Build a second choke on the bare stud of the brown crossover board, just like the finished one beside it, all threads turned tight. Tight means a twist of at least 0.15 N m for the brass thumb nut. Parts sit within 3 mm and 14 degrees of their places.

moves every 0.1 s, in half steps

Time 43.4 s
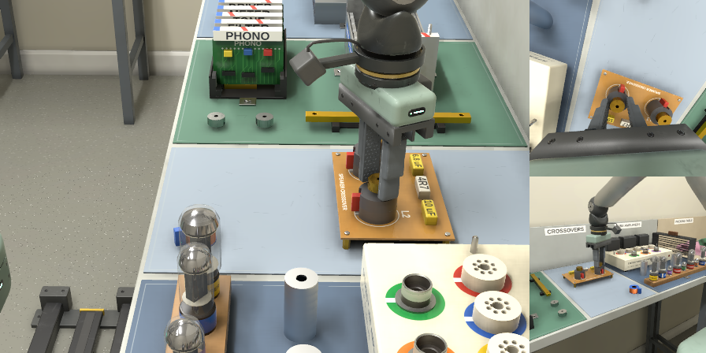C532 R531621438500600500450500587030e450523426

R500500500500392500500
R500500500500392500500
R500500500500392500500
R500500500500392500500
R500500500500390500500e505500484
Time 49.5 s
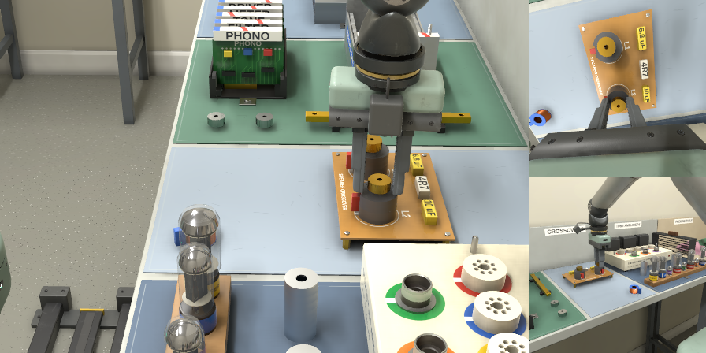C532 R531622438500600500600500499030e447528441

R500500500500392500500
R500500500500392500500e506492475
R500500500500392500500
R500500500500390500500
R501500498500390500500
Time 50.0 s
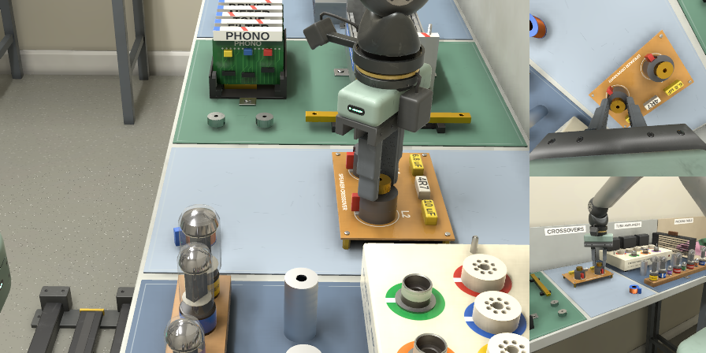C532 R531622438500600500552500586030e448525433

R500500500500392500500
R499500502499392502500
R500500500500392500500
R500500500500392500500
R500500500500392500500
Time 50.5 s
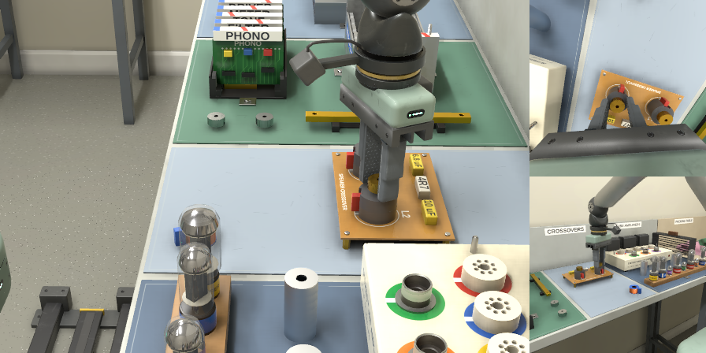C532 R531622438500600500453500588030e450523425

R500500500500392500500e505498482
R500500500500392500500
R500500500500390500500
R501500498500392500500
R500500500500392500500
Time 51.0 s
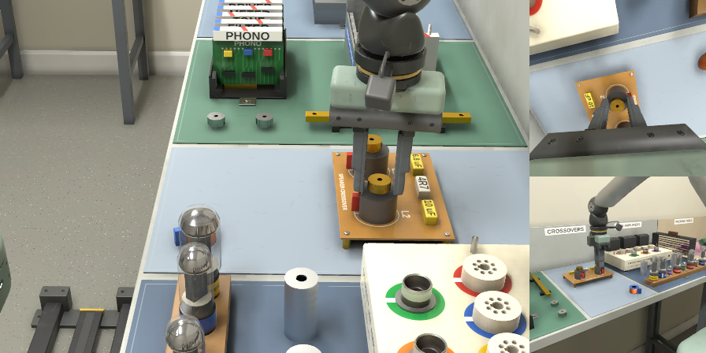C532 R531622438500600500400500505030e452523418

R499500502500402500500
R500500500500442500500
hold
R500500500500498500500
hold
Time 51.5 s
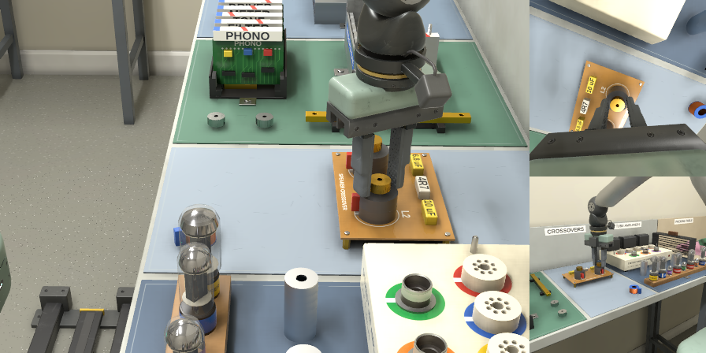C532 R531622438500600500409500459030e453523415

R500500500500500500469
hold
hold
hold
R498500499500506500500
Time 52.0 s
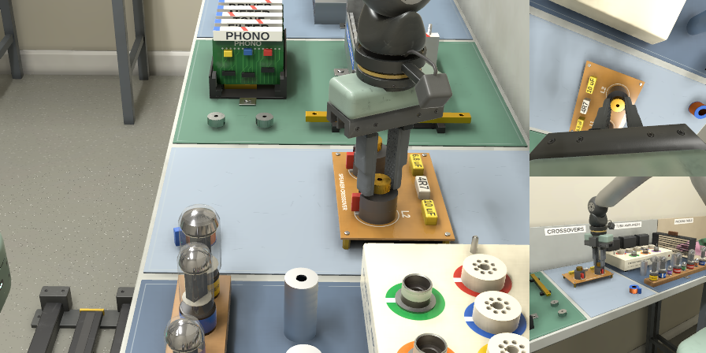C532 R531622438500600500409500459023e453523415

R498500499500526500500
R498500499500550500500
R498500499500580500500
R498500499500600500500
R498500499500608500500e492502531
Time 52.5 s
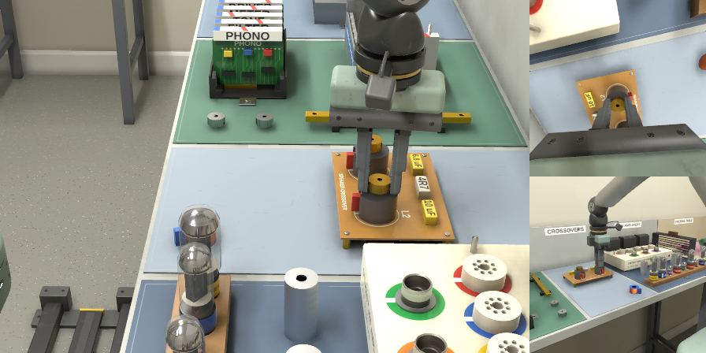C532 R531622438500600500403500524022e452523418

R498500499500612500500
R498500499499612502500
R498500499499610502500
R497502501500610500500
R497502501500612500500
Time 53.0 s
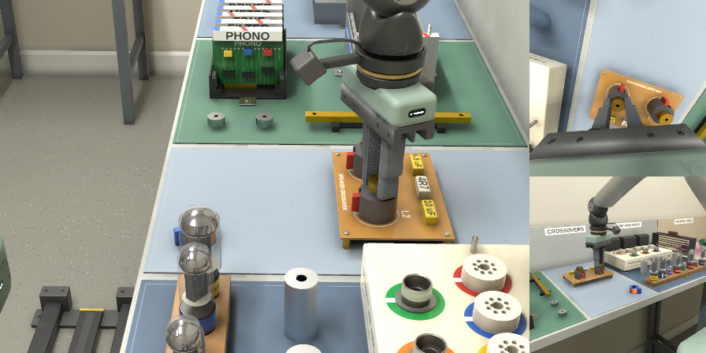C532 R531622438501600500472500596022e450524426

R497502501502612501500
R497502501502612501500
R497502501500610500500e495508535
R497502501500610500500
R497502501502610501500
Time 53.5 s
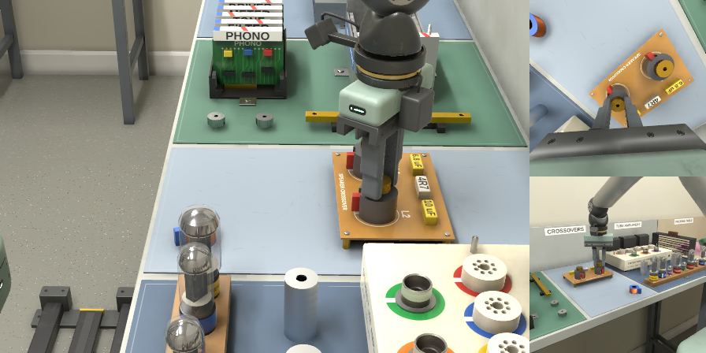C532 R531622438501600500569500573022e448525434

R497502501502610501500
R497502501500612500500
R499502502500612500500
R499502502500610500500e494516539
R499502502500610500500
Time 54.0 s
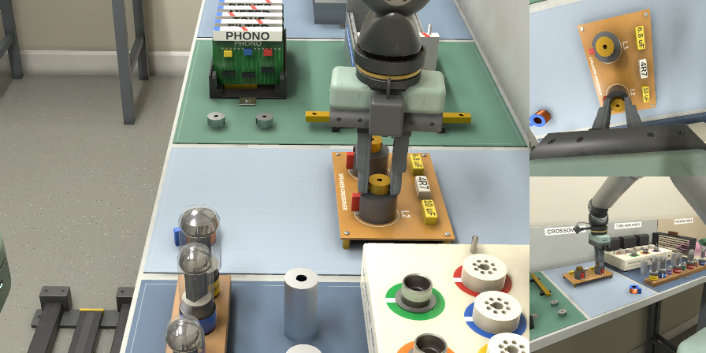C532 R531622438500600500597500478022e447528442

R499502502500610500500
R499502502502610501500
R499502502500612500500
R499502502500612500500
R499502502500610500500e498528541
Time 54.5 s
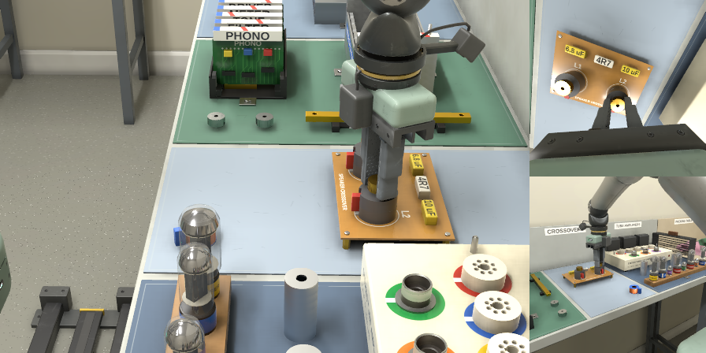C532 R531622438500600500530500405022e446533451

R499502502500600500500
R499502502500560500500
hold
hold
R500502500500500500510
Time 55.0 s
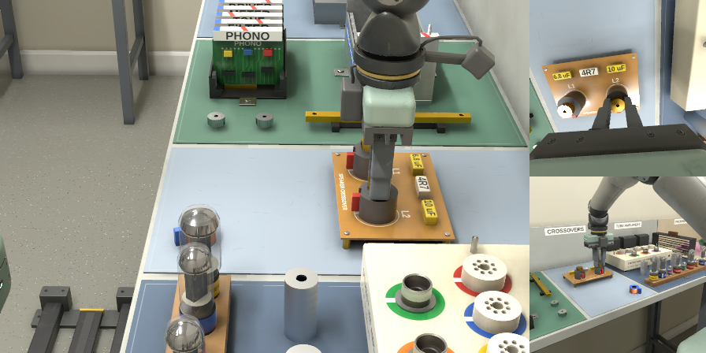C532 R531622438500600500493500400022e446536456

R500502500500500500508
hold
R500500500500486500500
R500500500500464500500
R500498500500436500500
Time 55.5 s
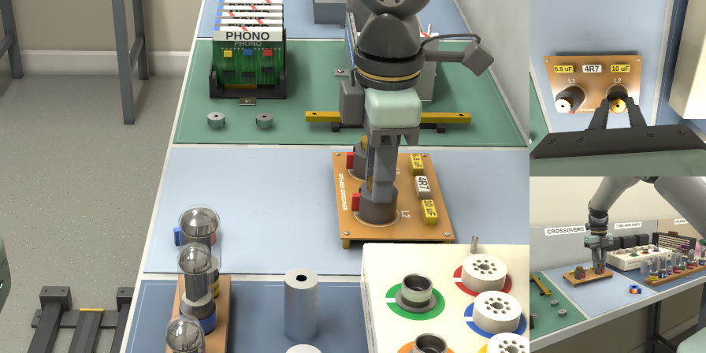C532 R531622438500600500512500401030e446536455

R500500500500410500500
R500500500500398500500
R500500500500394500500
R500498500500392500500
R500498500500392500500e504486472
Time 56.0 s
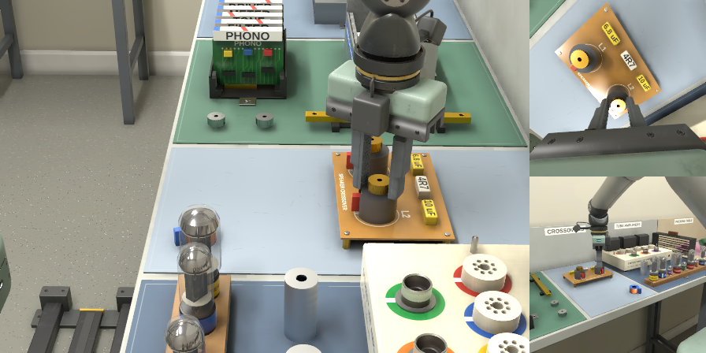C532 R531622438500600500590500455030e447530445

R500500500500394500500
R500500500500394500500
R501500498500394500500
R500500500500394500500
R499500502500392500500
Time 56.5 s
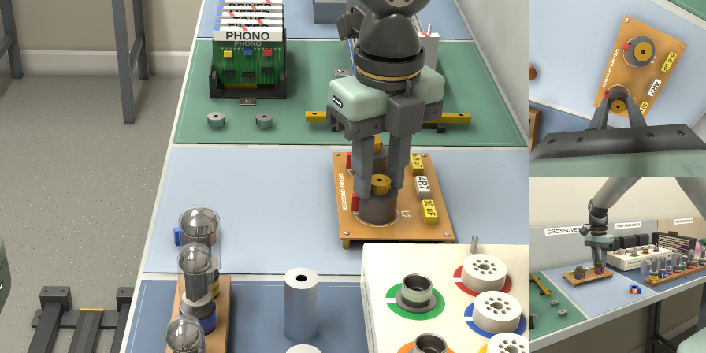C532 R531622438500600500585500552030e448526437

R500500500500392500500
R500500500500394500500
R500500500500394500500
R500500500500392500500e506494480
R500500500500392500500
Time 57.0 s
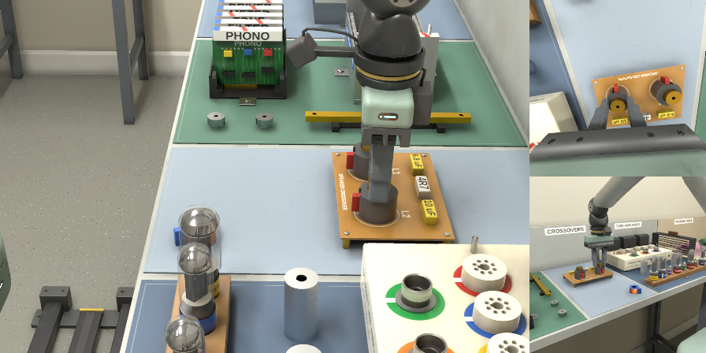C532 R531622438500600500499500600030e449524429

R500500500500394500500
R501500498500394500500
R500500500500394500500
R500500500500394500500
R500500500500392500500
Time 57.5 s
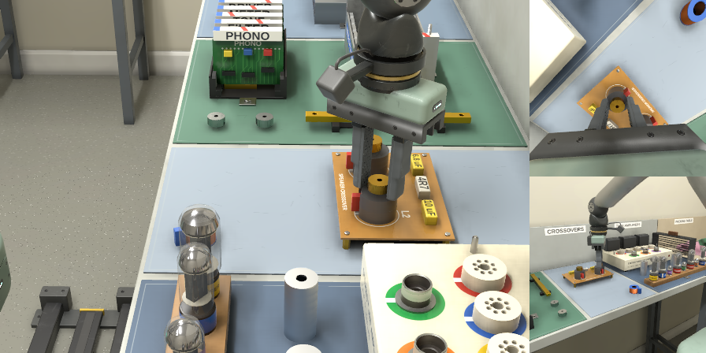C532 R531622438500600500415500552030e451523422

R500500500500392500500
R500500500500394500500
R500500500500394500500
R500500500500422500500e502500489
R500500500500464500500
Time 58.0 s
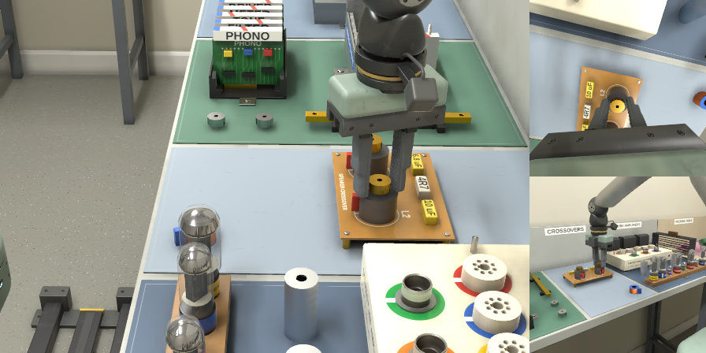C532 R531622438500600500405500469030e453523416

hold
hold
R500500500500502500469
hold
hold
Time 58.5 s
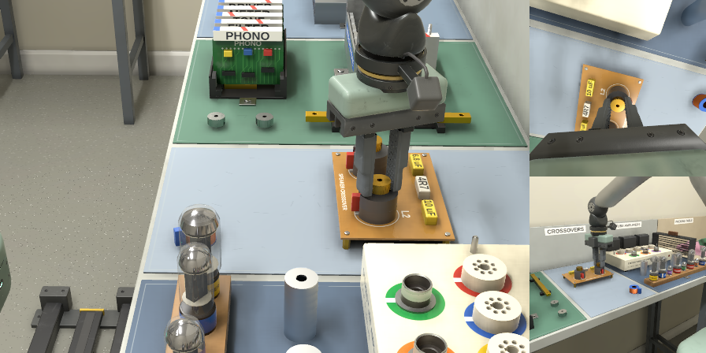C532 R531622438500600500405500469023e453523416

hold
hold
R498500499500516500500
R498500499500538500500
R498500499500568500500
R498500499500598500500
